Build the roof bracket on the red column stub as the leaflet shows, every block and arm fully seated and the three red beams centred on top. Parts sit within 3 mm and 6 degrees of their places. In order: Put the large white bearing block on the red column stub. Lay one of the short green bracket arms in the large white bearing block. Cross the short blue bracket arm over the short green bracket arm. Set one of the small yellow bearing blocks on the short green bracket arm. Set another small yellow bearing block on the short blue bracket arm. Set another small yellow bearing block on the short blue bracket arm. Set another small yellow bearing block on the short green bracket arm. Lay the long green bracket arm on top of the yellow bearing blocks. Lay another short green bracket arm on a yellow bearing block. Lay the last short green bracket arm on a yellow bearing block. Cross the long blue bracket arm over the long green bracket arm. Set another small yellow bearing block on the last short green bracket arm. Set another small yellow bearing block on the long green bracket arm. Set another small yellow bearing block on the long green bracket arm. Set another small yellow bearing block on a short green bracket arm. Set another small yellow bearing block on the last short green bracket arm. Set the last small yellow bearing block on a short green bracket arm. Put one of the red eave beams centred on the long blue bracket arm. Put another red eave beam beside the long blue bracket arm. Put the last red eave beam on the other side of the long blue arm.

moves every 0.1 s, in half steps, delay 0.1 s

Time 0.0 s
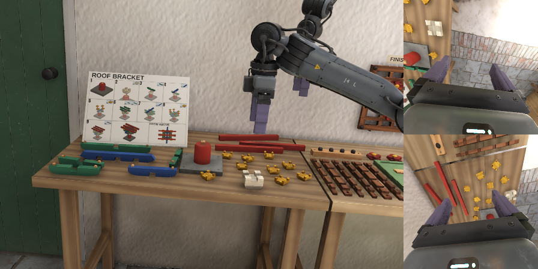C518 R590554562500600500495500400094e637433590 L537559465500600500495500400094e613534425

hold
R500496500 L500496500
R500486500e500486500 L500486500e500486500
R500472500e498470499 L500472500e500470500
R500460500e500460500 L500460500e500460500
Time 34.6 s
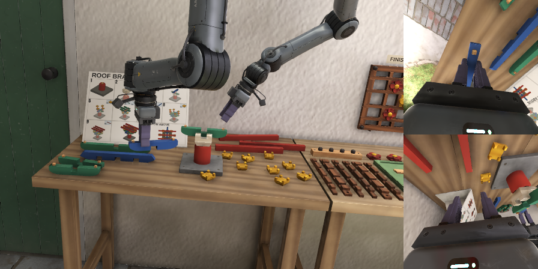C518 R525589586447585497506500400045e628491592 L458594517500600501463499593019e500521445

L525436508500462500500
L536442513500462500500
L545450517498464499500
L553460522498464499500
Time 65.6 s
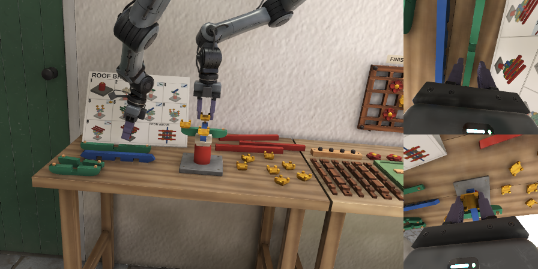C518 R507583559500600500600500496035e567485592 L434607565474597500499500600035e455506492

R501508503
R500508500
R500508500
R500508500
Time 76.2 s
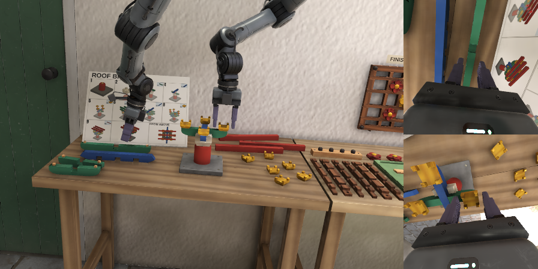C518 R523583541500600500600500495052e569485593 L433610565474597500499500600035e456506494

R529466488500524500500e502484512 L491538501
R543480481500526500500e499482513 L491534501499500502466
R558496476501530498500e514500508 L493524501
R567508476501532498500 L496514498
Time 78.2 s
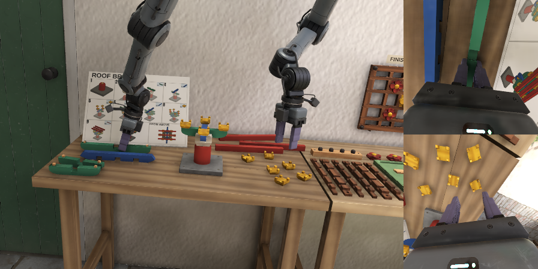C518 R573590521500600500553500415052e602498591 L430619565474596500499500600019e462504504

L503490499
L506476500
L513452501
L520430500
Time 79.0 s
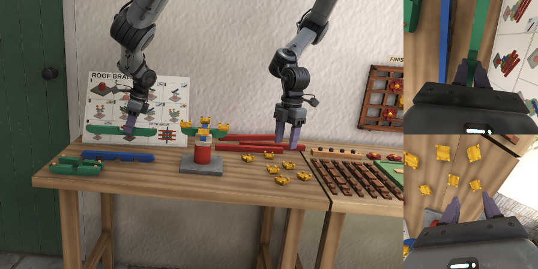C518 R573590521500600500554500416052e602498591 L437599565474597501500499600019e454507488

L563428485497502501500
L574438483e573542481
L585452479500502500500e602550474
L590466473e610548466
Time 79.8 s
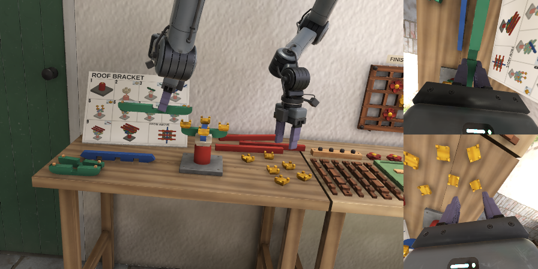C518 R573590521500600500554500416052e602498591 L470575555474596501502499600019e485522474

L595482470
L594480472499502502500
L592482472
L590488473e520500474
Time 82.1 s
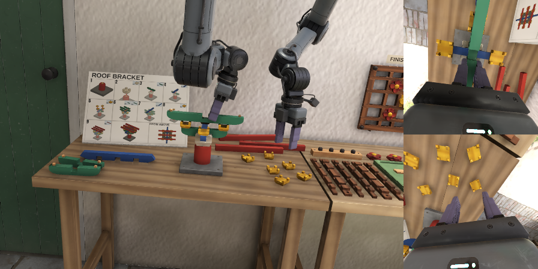C518 R573590521500600500554500416052e602498591 L512578542473596501505500600019e495523465

L502508501
L500508500
L500508500
L500504500
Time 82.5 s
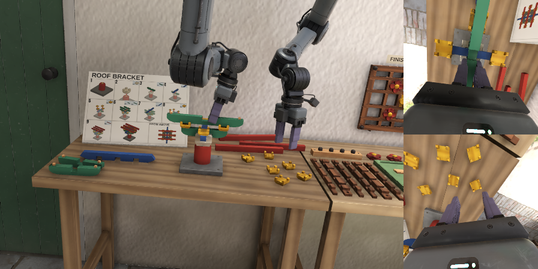C518 R573590521500600500554500416052e602498591 L512580542473596501505500600019e493523466

hold
hold
L500500500500500500516
hold
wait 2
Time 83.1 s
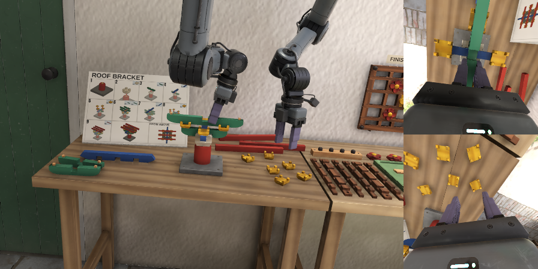C518 R573590521500600500554500416052e602498591 L512580542473596501505500600019e493523466

hold
hold
hold
hold
L500488500
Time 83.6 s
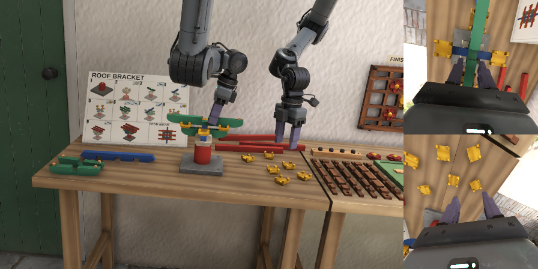C518 R573590521500600500554500416052e602498591 L512580542473596501505500600035e493523467

L498472499
L486456496
L471448492500498500500
L443460480
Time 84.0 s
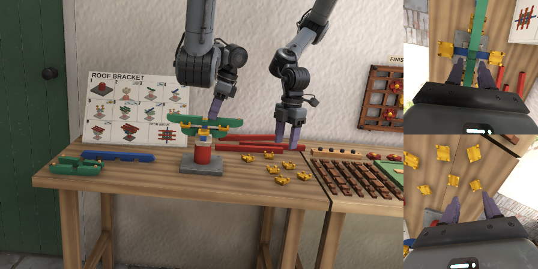C518 R573590521500600500554500416052e602498591 L511574542474596502505500600035e498523464

L420480473
L407498469500498500500e492498462
L403510468e484496465
L403518468
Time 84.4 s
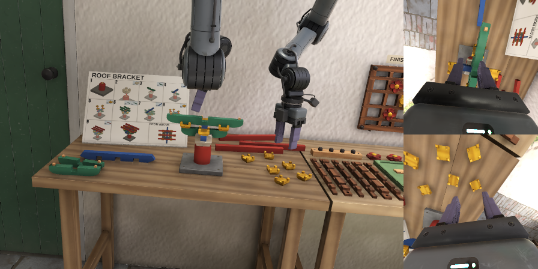C518 R573590521500600500554500416052e602498591 L495569537474597501504500600035e500523455

L400522469
L403526468499498502500
L405530469
L406534471500498500500
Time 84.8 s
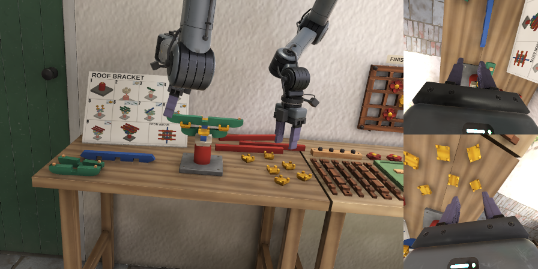C518 R573590521500600500554500416052e602498591 L473574530474596501503500600035e492521448

L406538471
L408542470
L411546469500498500500
L413548470
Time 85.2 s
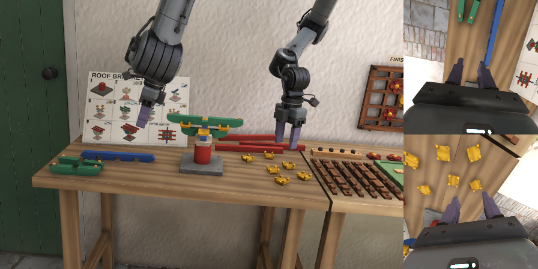C518 R573590521500600500554500416052e602498591 L452583523474596500502500600035e471516443

L414550472
L414552472
L414550472500498500500
L422546474e476484501
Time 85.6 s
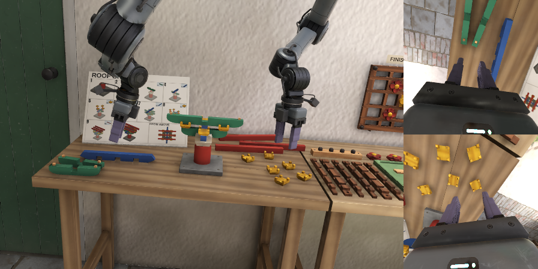C518 R573590521500600500554500416052e602498591 L432594517474597500501501600035e453506440

L431542478
L445536481
L458528487502498501500
L475522492
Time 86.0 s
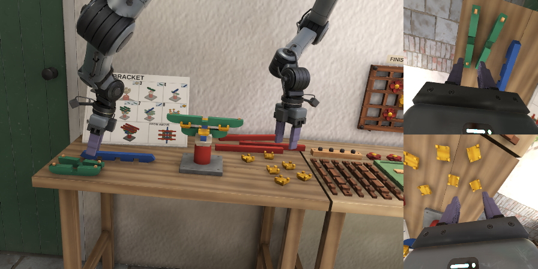C518 R573590521500600500554500416052e602498591 L416604512474597499500501600035e448503442

L488516497
hold
hold
hold
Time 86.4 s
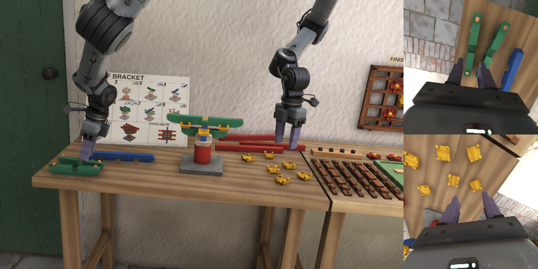C518 R573590521500600500554500416052e602498591 L412607511474596500499500600035e448503443

hold
L501510498
L499520497
L496528498
L494532500
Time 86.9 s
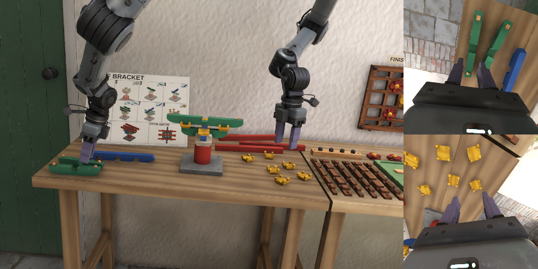C518 R573590521500600500554500416052e602498591 L412609511474597500499500600035e448503444

L493534501
L491532501500500500465
L494522500
L496512500
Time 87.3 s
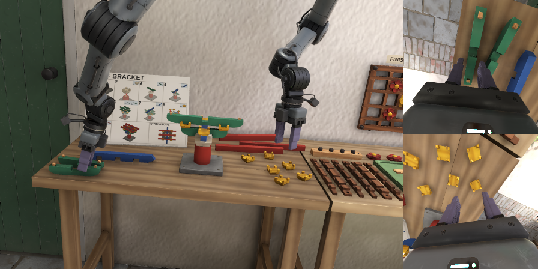C518 R573590521500600500554500416052e602498591 L411617510474597500499500600035e449505448

L498506499
L500502500
hold
hold
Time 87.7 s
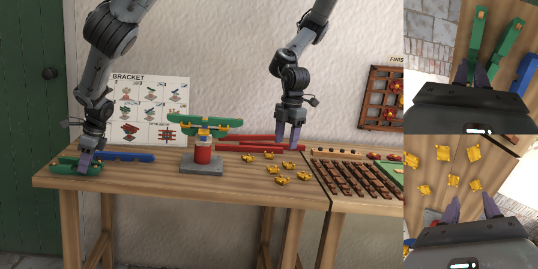C518 R573590521500600500554500416052e602498591 L410619511474597500499500600019e449506450

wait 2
L504488500
L508472501
L513448499500502500500
L520428500
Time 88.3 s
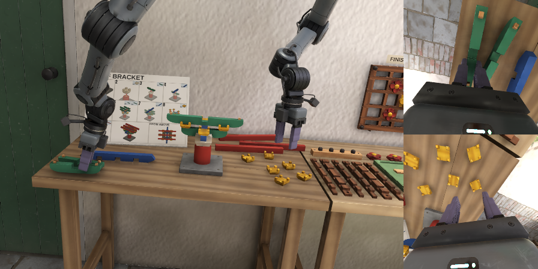C518 R573590521500600500554500416052e602498591 L411616511474597500499500600019e449505447

L524414499
L532406502e503488462
L545408506e514498471
L558418507498502499500e522508483
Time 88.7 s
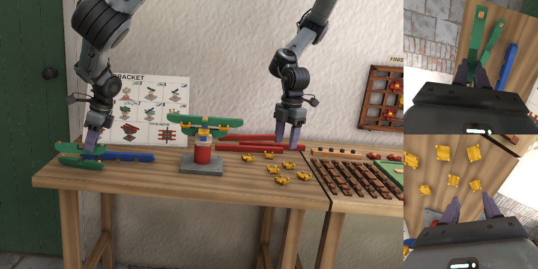C518 R573590521500600500554500416052e602498591 L417597511474596500500500600019e447501438

L574432509e532522496
L580446512
L565466510
L544484508
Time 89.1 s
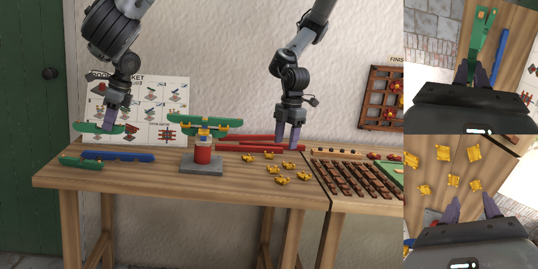C518 R573590521500600500554500416052e602498591 L432581513474596500502500600019e454505436

L536490507
L537492509500502500500e532524516
L538490514e589548516
L553490509e651562518
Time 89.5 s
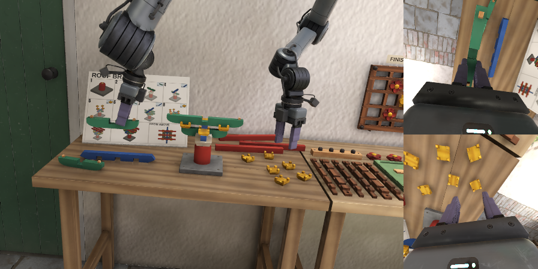C518 R573590521500600500554500416052e602498591 L441578514474596500502500600019e461510439

L581490508e654546510
L595484512e606518495
L598480515e556500480
L600482516500502500500e525494476
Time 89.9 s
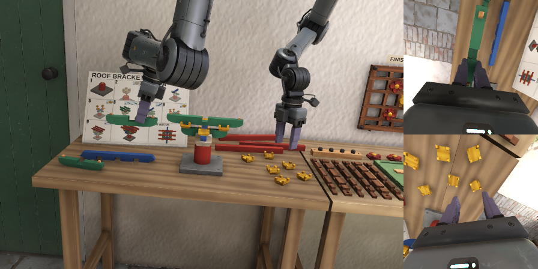C518 R573590521501600500554500416052e602498591 L457575517474597500502500600019e490520441

L601484517e518498488
L601484518
L601482518500502500500
L601484517
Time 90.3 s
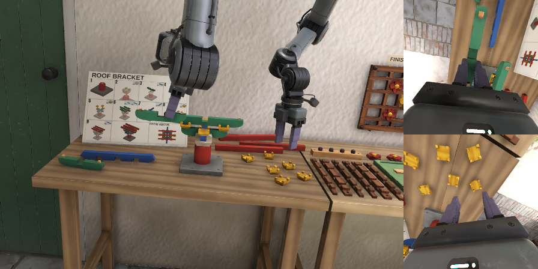C518 R573590521500600500554500416052e602498591 L480571520473596500503500600019e495519438

L601488517
L594494518501502498500
L584504516
L563516509
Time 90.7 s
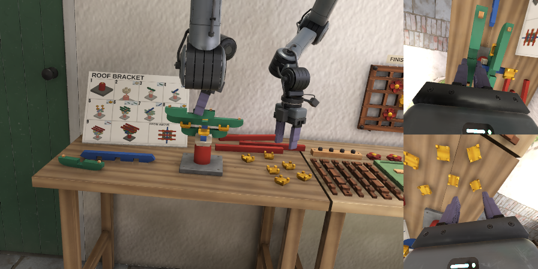C518 R573590521500600500554500416052e602498591 L502568524473596501504500600019e500521443

L538528507e475504522
L518532503e464502518
L504526500e472502510
L501516498e485502505
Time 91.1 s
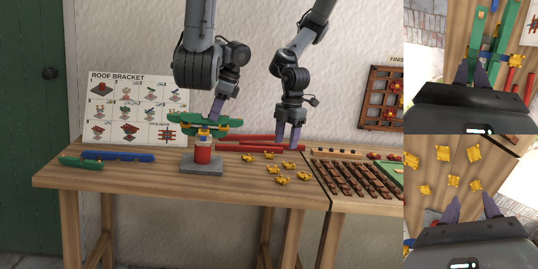C518 R573590521500600500554500416052e602498591 L512573525474596501505500600019e495522448

Le495500502
hold
hold
hold
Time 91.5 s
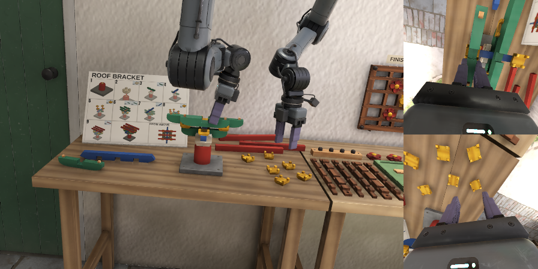C518 R573590521500600500554500416052e602498591 L512576525474597501505500600019e493522449

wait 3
L499500502
L501502503
L501504503
L499508502
L500510500
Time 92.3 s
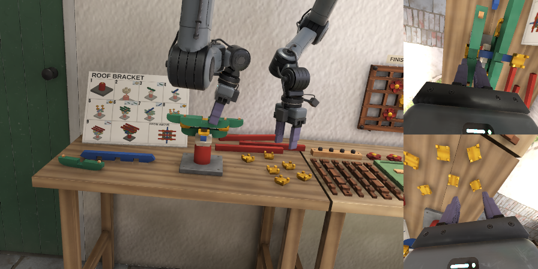C518 R573590521500600500554500416052e602498591 L512576526474597501505500600019e493522450

L500510500
L500510500
L500510500
hold
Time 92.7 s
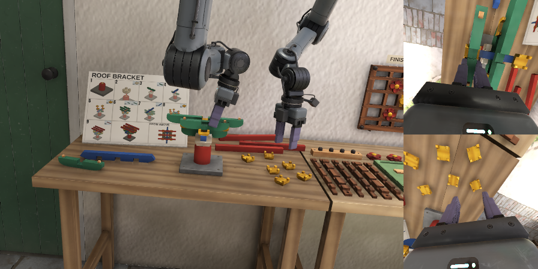C518 R573590521500600500554500416052e602498591 L512578526474597501505500600019e491522451

L500502500
hold
L500500500
hold
L500500500500500500516
L500500500
hold
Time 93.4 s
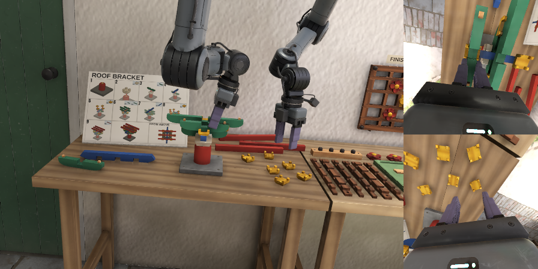C518 R573590521500600500554500416052e602498591 L512579526474597501505500600019e490522451

hold
hold
hold
hold
